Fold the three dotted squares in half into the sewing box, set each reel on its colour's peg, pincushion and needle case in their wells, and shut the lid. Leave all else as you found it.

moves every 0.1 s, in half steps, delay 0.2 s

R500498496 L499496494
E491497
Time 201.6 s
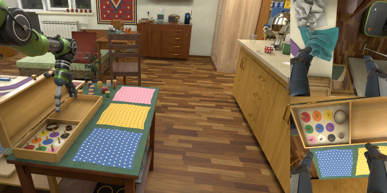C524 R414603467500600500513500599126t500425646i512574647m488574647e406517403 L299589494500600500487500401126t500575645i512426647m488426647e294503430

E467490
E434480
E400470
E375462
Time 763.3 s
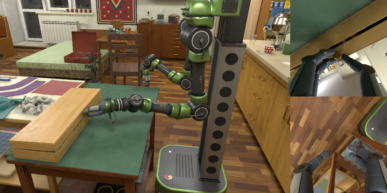C524 R499662672500600500557501418050t500466646i512532647m488533647e578633612 L431629487406533511471446421010t500514644i512482646m488490645e572633509

Li500519491
hold
hold
L497502504
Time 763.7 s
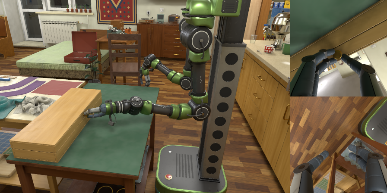C524 R499662672500600500557501418050t500466646i512532647m488533647e578633612 L431630487406532512471445421010t500514644i512482646m488490645e572632509

L500500502t500490497i500515494m500506499
L500500502t500496499i500505498m500502500
Lt500501500i500499500m500499500
Lt500502500i500498500m500498500
Lt500503500i500497500m500496500
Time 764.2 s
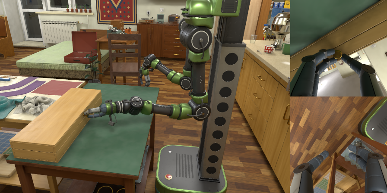C524 R499662672500600500557501418050t500466646i512532647m488533647e578633612 L431630487406532512471446421012t500515644i512482647m488489645e573632509

Lt500503500i500496500m500495500
Lt500514501i500488500m500484501
Lt500520500i500488500m500482501
Lt500515501m500484501
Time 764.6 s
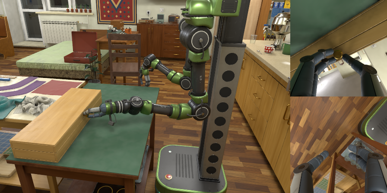C524 R499663672500600500557500418050t500466646i512533647m488533647e578633612 L431630487406533512471446421023t500521645i512476647m488483645e573632509

Lt500507500
hold
Lt500499500
Lm500499500
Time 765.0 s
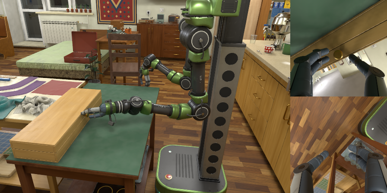C524 R499662672500600500557500418050t500466646i512532647m488533647e578633612 L431630487406533512471446421050t500534645i512467647m488468646e573632509

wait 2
L520492497499500496500m500499500
L535486493499500492500t500501500i500499500
L551480491498500488500m500499500
L555480489498500484500i500498500m500498500
L551480489497500480500t500501500i500499500
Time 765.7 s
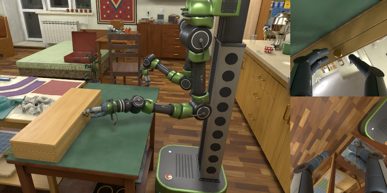C524 R499662672500600500557500418050t500466646i512532647m488533647e578633612 L434629487407535512469446422050t500534645i512467647m488467646e574632509

L545482488497500478500t500502500i500498500
L536482485497500474500i500499500
L534482483496500468500i500499500m500499500
L532482480495500464500i500499500
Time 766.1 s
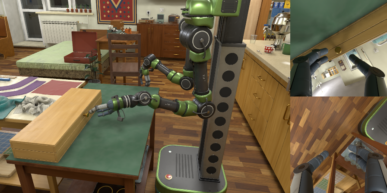C524 R499662672500600500557500418050t500466646i512532647m488533647e578633612 L443626484413547511463449422053t500536645i512465647m488466646e579631511

L531482478495500460500t500501500i500498500m500498500
L529484476495500458500
L527484474494500456500t500501500
L525484475494500456500t500501500
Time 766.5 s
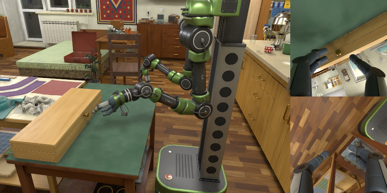C524 R499662672500600500557500418050t500466646i512532647m488533647e578633612 L448624481425565509452457423056t500537645i512464647m488464646e573632511

L523486473494500456500t500501500i500499500m500499500
L521486473495500458500
L519488473495500460500t500501500i500499500m500499500
L517488478495500464500m500499500
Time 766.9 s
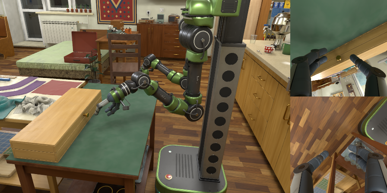C524 R499662672500600500557500418050t500466646i512532647m488533647e578633612 L452622476444582507443467425057t500538645i512463647m488463646e560634507

L516490480496500468500
L512490484496500472500
L510492487497500478500
L507494491498500486500
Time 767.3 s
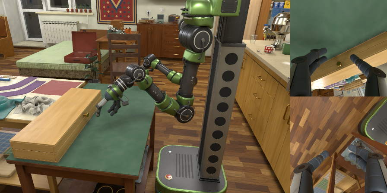C524 R499662672500600500557500418050t500466646i512533647m488533647e578633612 L455621473459591505438476425058t500538645i512463647m488463646e550633504

hold
hold
hold
hold
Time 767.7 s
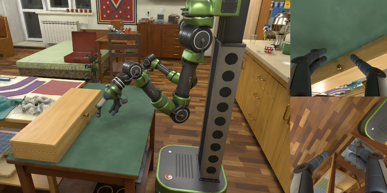C524 R499662672500600500557500418050t500466646i512532647m488533647e578633612 L456620471466594504436480426058t500538645i512463647m488463646e544633501

hold
hold
hold
hold
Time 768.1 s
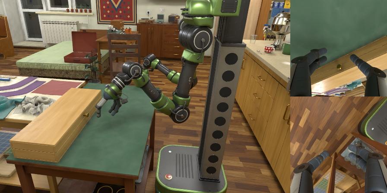C524 R499662672500600500557500418050t500466646i512532647m488533647e578633612 L456620471466594504436480426058t500538645i512463647m488463646e544632501

hold
hold
hold
hold
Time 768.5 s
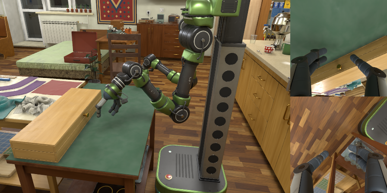C524 R499662672500600500557500418050t500466646i512532647m488533647e578633612 L456620471466594504436480426058t500538645i512463647m488463646e544632501

done
